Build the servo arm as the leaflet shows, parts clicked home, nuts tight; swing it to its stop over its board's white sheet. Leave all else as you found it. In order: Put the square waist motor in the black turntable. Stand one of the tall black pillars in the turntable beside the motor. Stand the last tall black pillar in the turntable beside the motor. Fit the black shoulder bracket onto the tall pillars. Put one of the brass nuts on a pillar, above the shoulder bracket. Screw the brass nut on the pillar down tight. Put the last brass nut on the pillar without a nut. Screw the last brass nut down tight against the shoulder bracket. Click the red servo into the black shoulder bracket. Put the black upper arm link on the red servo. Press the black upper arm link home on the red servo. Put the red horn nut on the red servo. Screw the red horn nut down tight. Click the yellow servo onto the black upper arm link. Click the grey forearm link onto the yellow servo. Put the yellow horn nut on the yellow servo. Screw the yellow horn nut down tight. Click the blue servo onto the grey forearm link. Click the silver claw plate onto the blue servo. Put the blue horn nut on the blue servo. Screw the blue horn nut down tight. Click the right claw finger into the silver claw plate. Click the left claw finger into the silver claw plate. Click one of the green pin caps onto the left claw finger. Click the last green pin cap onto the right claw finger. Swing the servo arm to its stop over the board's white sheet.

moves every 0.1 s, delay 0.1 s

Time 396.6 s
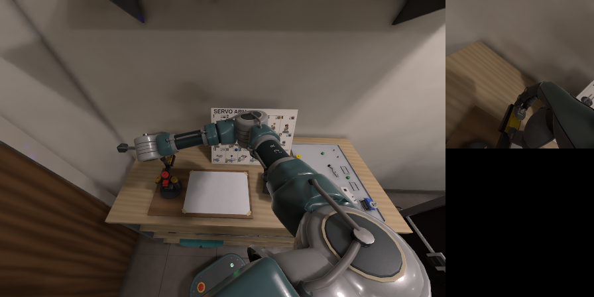C550 R438638352498600502504498600036t515522624i524573625m506573625r490543556l478542551e521581334 E471550

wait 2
Rt501508499i499496500m500496499
Rt500499500i500499500m500499500
Ri500501500m500501500
Rt500498499i500501499m500501499
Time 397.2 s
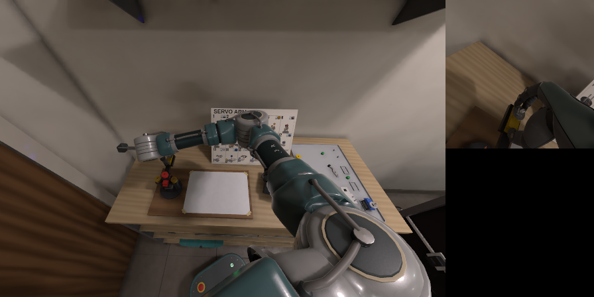C550 R438637352498600502504498600038t515521624i524575625m506574626r490543556l478542551e521581334 E471550

Rt500498500i500502500m500502500
Rt500497500i500502500m500503500
Rt500493501i499507500m500507500r500498503l500499503
Rt500493501m500506500r500499503
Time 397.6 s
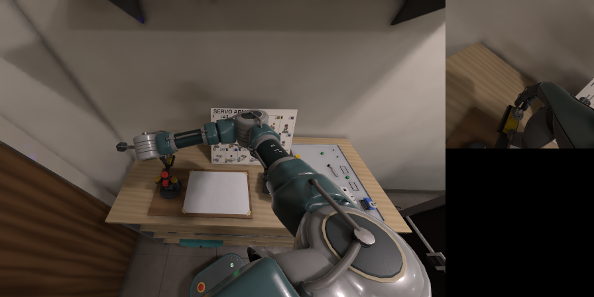C550 R438637352498600502504498600043t515519624i524577625m506577625r490543556l478541551e520580334 E471550

Ri499504500m500503500r500498507l501498506
Ri500500501r500500504
R500494498i500499500r500499503l500500503
R500484499i500499500r500500502l500500502
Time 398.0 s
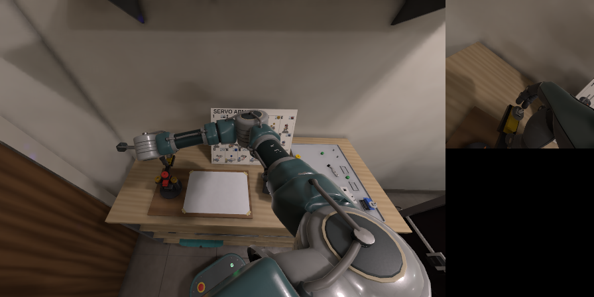C550 R438637352498600502504498600054t515513625i524582626m506581625r490541562l479539557e520580334 E471550

R500474499r500500502
R500469499r500500502l501500502e500483504
R499474499r500500502
R499488498
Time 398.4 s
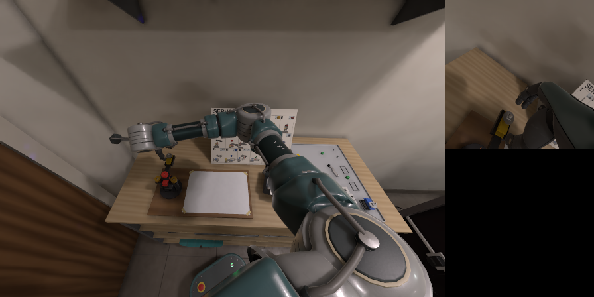C550 R438626352498600502504498600054t515512625i524581625m506581625r490541564l479539559e521576336 E471550

Rr500499501l500500501
Rr500499501
hold
R500499499
hold
hold
R500500499
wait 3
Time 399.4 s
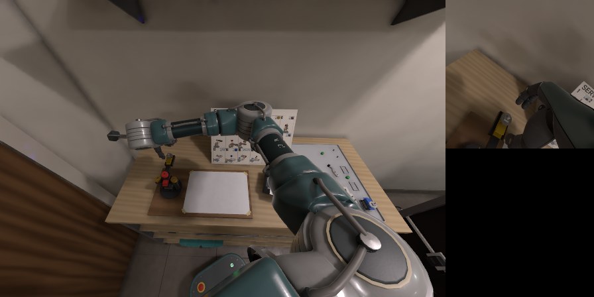C550 R438624352498600502504498600054t515512625i524581625m506581625r490540566l478539560e521574336 E471550

R516501499i500499500m500499500
R533502498t500505500i500497500m500497500r500500499l500500499
R546503498t500502500i500498500m500498500r500501500l500499500
R551505496500499500500t500503500r500500499e549497500
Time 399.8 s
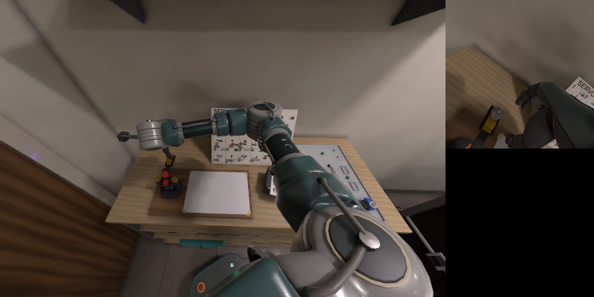C550 R448625352498600502504498600051t515514625i523580625m506579625r490540566l478539559e528574337 E471550

R553505495t501509499i500495500m500495499r500500498l501500499
R554505494500499499500t500502500i500499500m500499500r500499500l501500500
R554506494t500508499i500496500m500496500r500500499l501501499
R554506493t499497500i500501500m500501500r500500501l500500501
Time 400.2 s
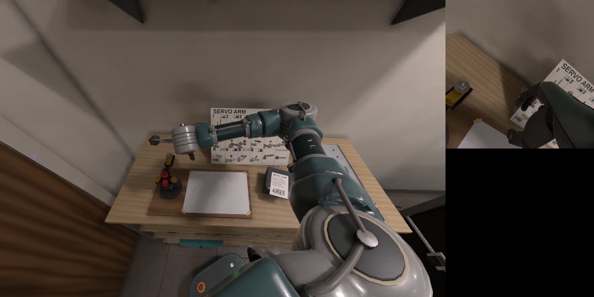C550 R471627351498600503502497600042t516520624i524577625m506576625r490540565l479539559e551574335 E471550

R554506493
R555507492499499499500i500501500m500501500r500500501e556488475
R554507491
R553506491
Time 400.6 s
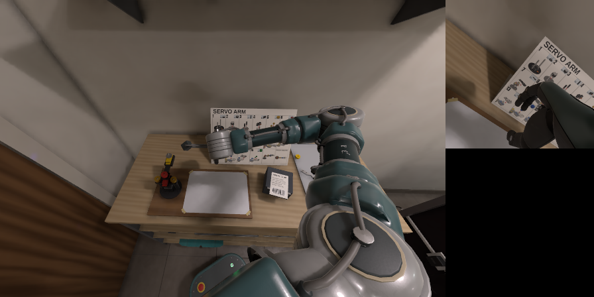C550 R495630348499600502501498600045t515518624i524577625m506577625r490540566l479539560e574571327 E471550

R553506490500499500500
R554507490
R554507489
R553507489
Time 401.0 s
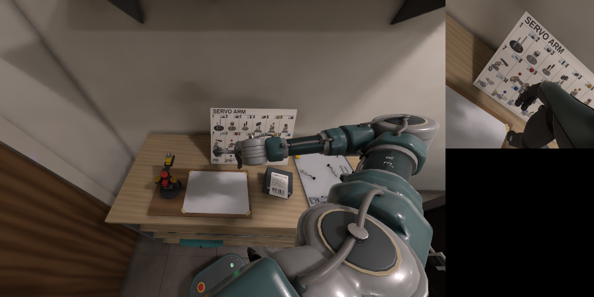C550 R519634345499600502500498600045t515517624i524577625m506577625r490540566l479539560e596565310 E471550

R553508488499499499500
R553508488
R553509487
R553509486e516474449
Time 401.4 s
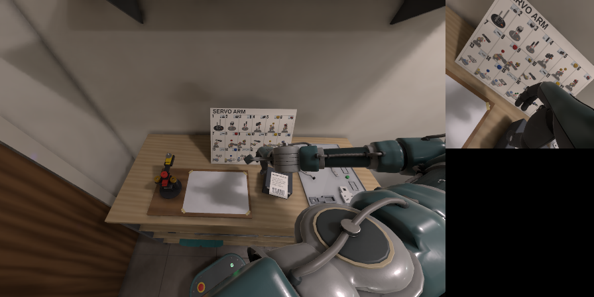C550 R545638340500600501499499600045t515517624i524577625m506577625r490540566l479539560e612551283 E471550

R553510485500499500500e511477451
R553510485e506478456
R552510485499500500500e503480462
R552510485499500500500
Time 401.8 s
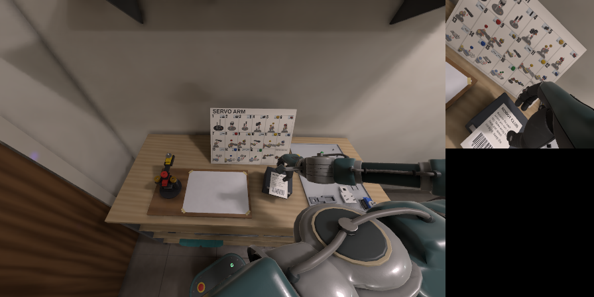C550 R566642334500600501498499600045t515517624i524577625m506577625r490540566l479539560e615544268 E471550

R551511485
R551512484500499500500
R550513484
R549514483
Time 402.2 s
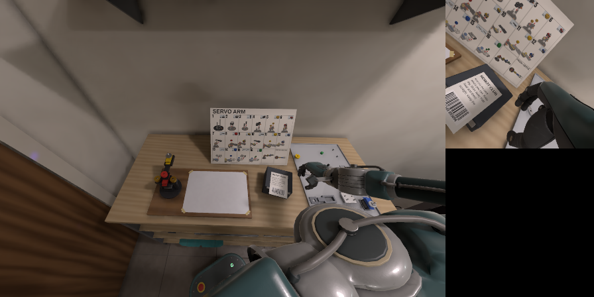C550 R589647328500600501497499600045t515517624i524577625m506577625r490540566l479539560e615539254 E471550

R548516483499499500500
R547518484
R541520486
R533521488
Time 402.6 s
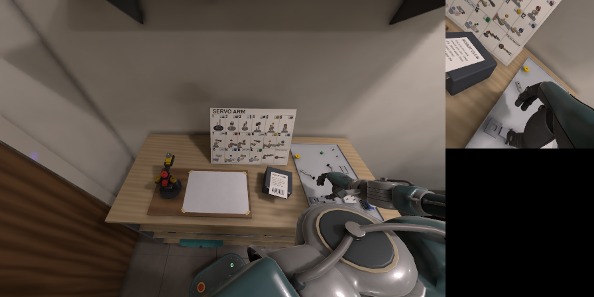C550 R610655321499600500496500600045t515517624i524577625m506577625r490540566l479539560e615541247 E471550

R520522492
R509521496
R502513499
hold
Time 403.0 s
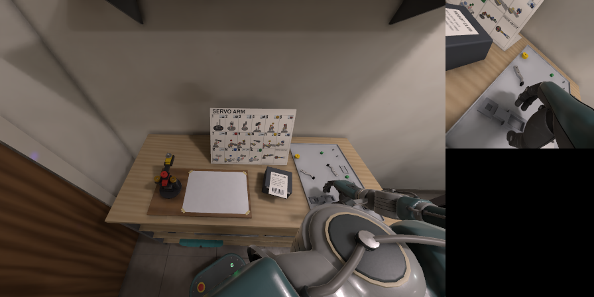C550 R618665318499600500496500600045t515517624i524577625m506577625r490540566l479539560e616551244 E471550

hold
hold
hold
R499500501500499500500
R500503502501500499500
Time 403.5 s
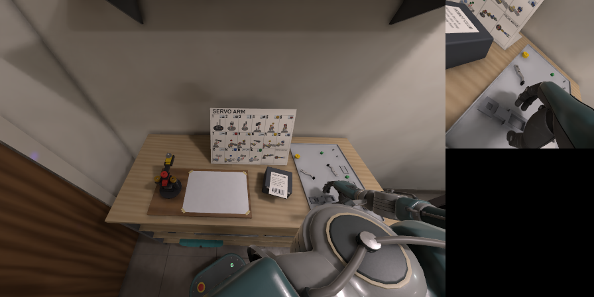C550 R618665318500600500496500600045t515517624i524577625m506577625r490540566l479539560e616551244 E471550

R500509504
R500514504501500499500
R500516502
R499512500500500499500
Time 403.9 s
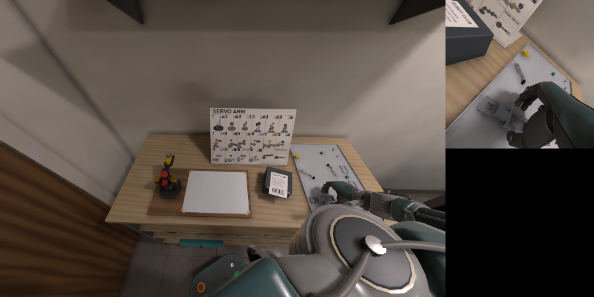C550 R619668319500600501496499600045t515517624i524577625m506577625r490540566l479539560e617555244 E471550

hold
hold
R499499500
hold
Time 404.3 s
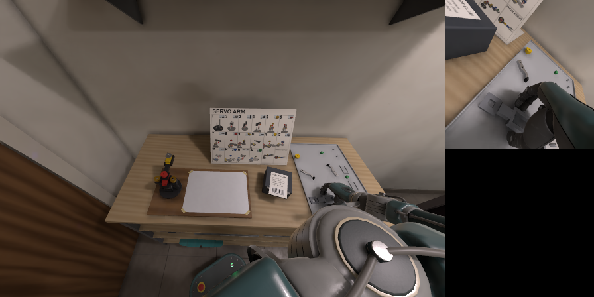C550 R619671319501600501496499600045t515517624i524577625m506577625r490540566l479539560e617559244 E471550

hold
hold
R498500501
hold
R498500501
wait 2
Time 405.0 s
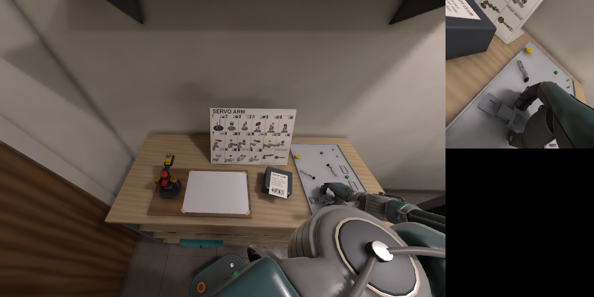C550 R619672319501600501496499600045t515517624i524577625m506577625r490540566l479539560e617559244 E471550

Rt500503500i500497500m500498500
Rt500509500i500492500m500492500
Rt500512500i500488500m500488500
Rt500508500i500492500m500492500
Rt501507498i500498499m500498499l500500499
Rt502519495i499494498m500495497r500500497l501500497
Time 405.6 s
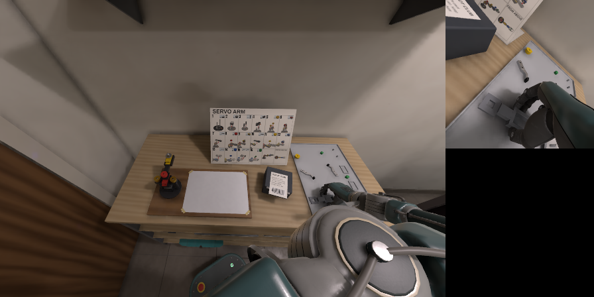C550 R619672319501600501496499600031t515523625i524569626m506569626r490540566l479539560e617559244 E471550

Rt503529490i498489496m499490495
Rt503526491m499488495r500500497
Rt503527491i498485496m499486495r500500497l501500497
R499497500
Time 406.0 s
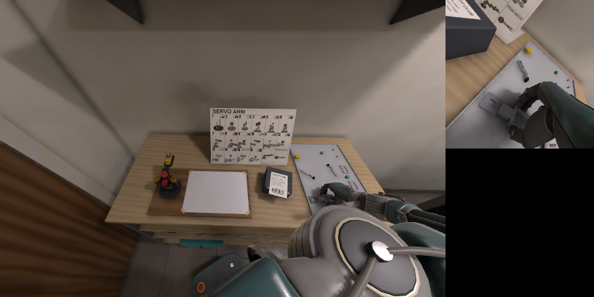C550 R619672319501600501496499600029t515527624i523570625m506570625r490540563l479539557e617559244 E471550

R499494500t502526491r500500497
R498488500i499485496r500500497l500500498
R498484501
R499488500
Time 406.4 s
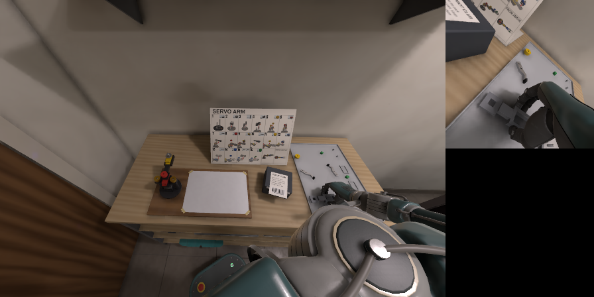C550 R619668319501600501496499600029t515526624i523570625m506570625r490540559l479539554e617554244 E471550

Rr500501498l500501498
hold
hold
hold
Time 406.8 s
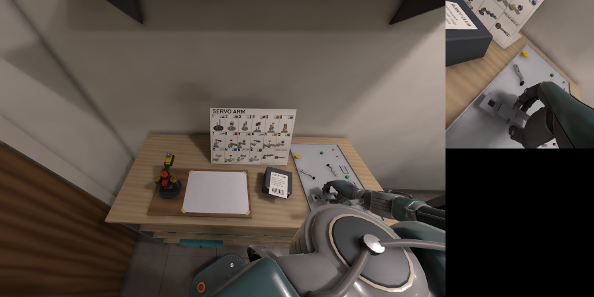C550 R619666319501600501496499600029t515526624i523570625m506570625r490541557l479540552e617553244 E471550

Rr499501499l500501499
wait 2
Rr500502499l500501500
hold
R498498501
R494486502501499500500e499487505
R488472503501498500500e498473506
R476460506500495500500e496463508
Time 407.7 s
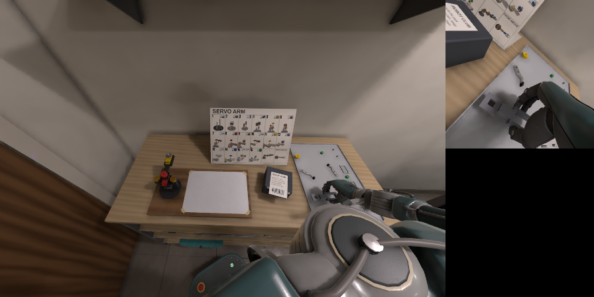C550 R618664319501600501495499600029t515526624i523570625m506570625r490543556l478542551e616551245 E471550

R465460509500492500500
R457468512500490501500
R453472513500489501500
R450476514500489501500
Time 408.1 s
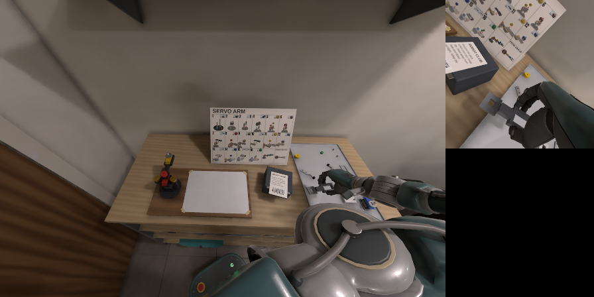C550 R603647324501600502482498598029t515526624i523570625m506570625r490543556l478542551e614534249 E471550

R449478514500489501500
R449481514500488501500
R448483514500487500500
R448484514501487500500e497495527
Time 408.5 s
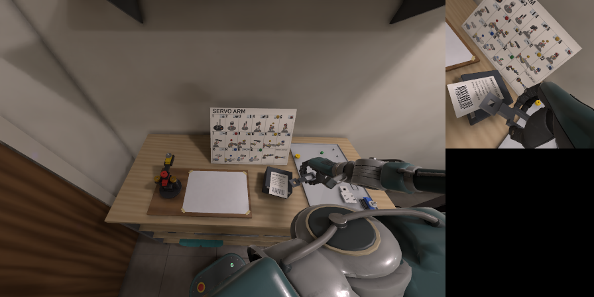C550 R584638329500600502468498595029t515526624i523570625m506570625r490543556l478542551e612529255 E471550

R447485514501488501500e497498528
R447486514500488501500e495498533
R447488514500488501500
R447488515500488501500
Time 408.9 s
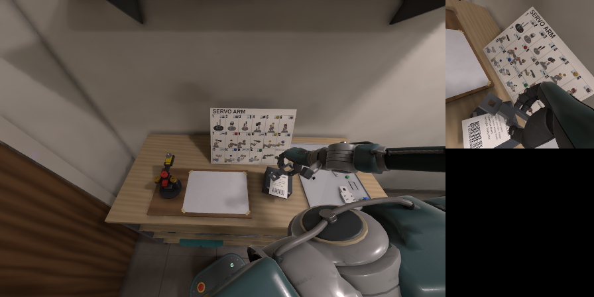C550 R561632335499600502450498587029t515526624i523570625m506570625r490543556l478542551e611528268 E471550

R447489515500487501500t501526491
R447490514501487500500
R446489515501488500500
R446490515501488501500
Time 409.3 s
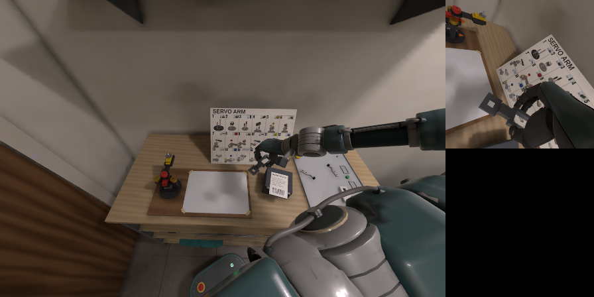C550 R538628342499600501434498576029t514526624i523569625m506570625r490543556l478542551e607530284 E471550

R446491515501487501500
R448491515501487501500
R450492514501488501500e491590523
R449492513502489501500e476595524
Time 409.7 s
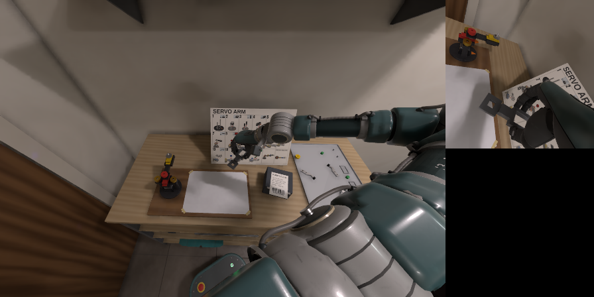C550 R512624349498600501420498560029t514526624i523569625m506570625r490543556l478542551e604562300 E471550

R445492513502488501500e459586528
R444494514501487500500
R444495514501487500500
R445495513501487500500
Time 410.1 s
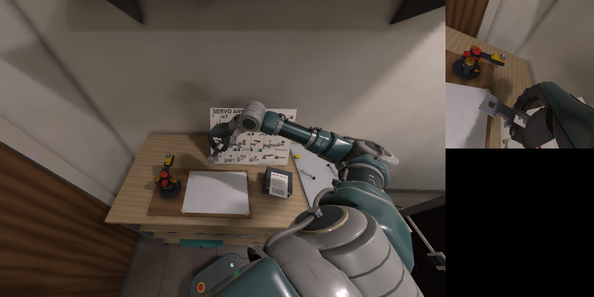C550 R492621354497600501411497546029t514526624i523569625m506570625r490543556l478542551e588589310 E471550

R447496512501488500500
R447497513501488500500
R447498514501488500500
R447500514501487501500t504527491
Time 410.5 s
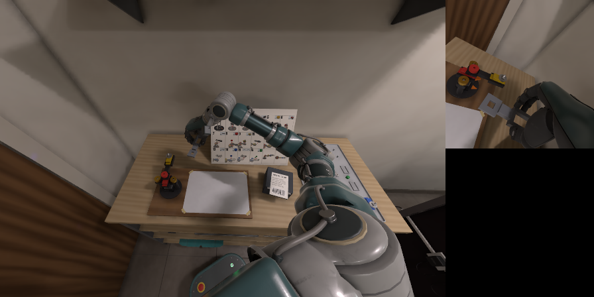C550 R469620361497600500404497529029t513526624i523569625m506570625r490543556l478542551e564598322 E471550

R447502513501488501500
R451505512501489500500
R458507510501490500500
R470512507501493501500
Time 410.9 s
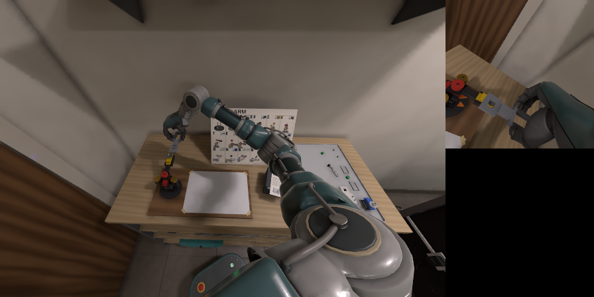C550 R446621367497600500401498510029t514526624i523569625m506570625r490543556l478542551e539598328 E471550

R482517504501496501500
R493513502
R498505500
hold
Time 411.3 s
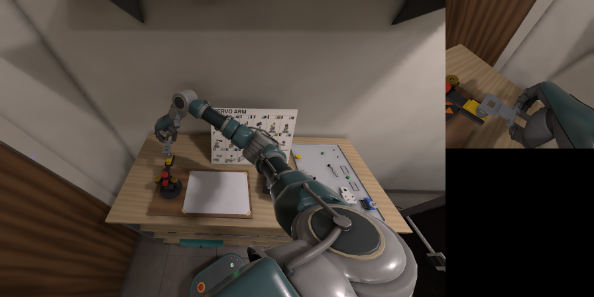C550 R437627369497600500400497502029t514526624i523569625m506570625r490543556l478542551e530598328 E471550

hold
hold
hold
R500500497
hold
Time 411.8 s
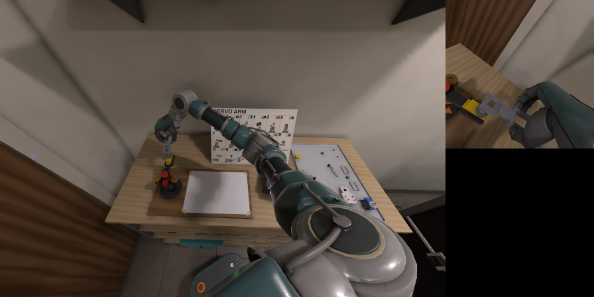C550 R437627369497600500400497502029t514526624i523569625m506570625r490543556l478542551e530598328 E471550

hold
R503501497499501499500
R504503496498502497500
R503502497
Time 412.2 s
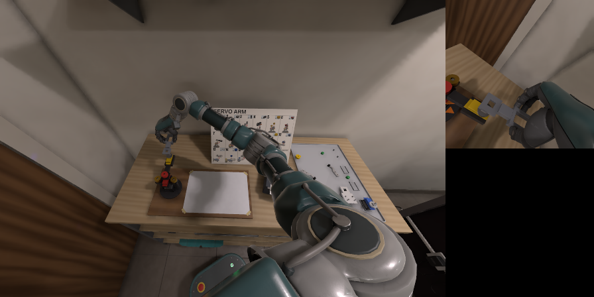C550 R438628369498600499400498504029t514526624i523569625m506570625r490543556l478542551e530598328 E471550

hold
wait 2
R500502499
R500504499
R499507498
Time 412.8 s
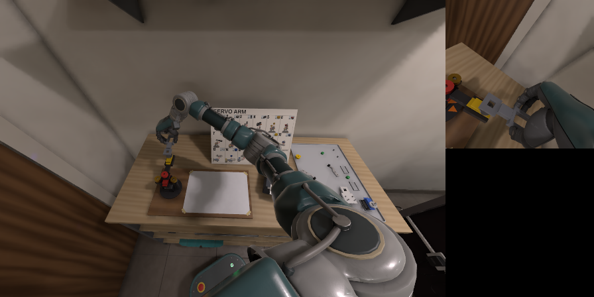C550 R439629369499600499400499504029t514526624i523569625m506570625r490543556l478542551e530598328 E471550

R499508498
R500506498
R500503499
R500502499
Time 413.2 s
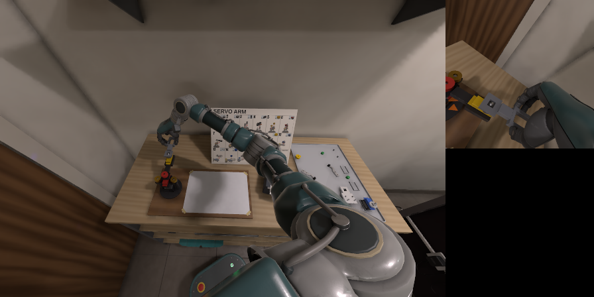C550 R439632368499600498400499504029t514526624i523569625m506570625r490543556l478542551e530600327 E471550

R499503498
R499504498
R500504498
hold
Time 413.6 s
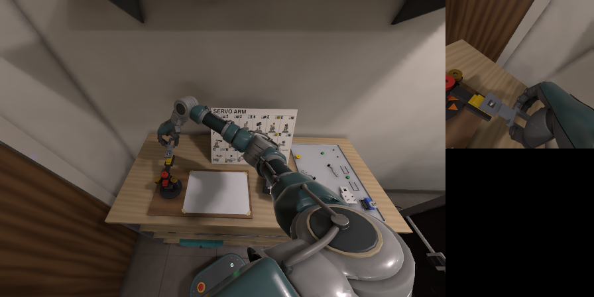C550 R438634368499600499400499504029t514526624i523569625m506570625r490543556l478542551e530600327 E471550

R500501498
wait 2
R500500499
R499499500
hold
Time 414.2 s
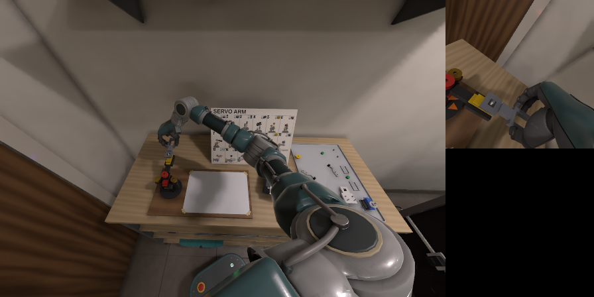C550 R438634369499600498400499504029t514526624i523569625m506570625r490543556l478542551e530600327 E471550

R498499498
hold
R499499497
R500499496
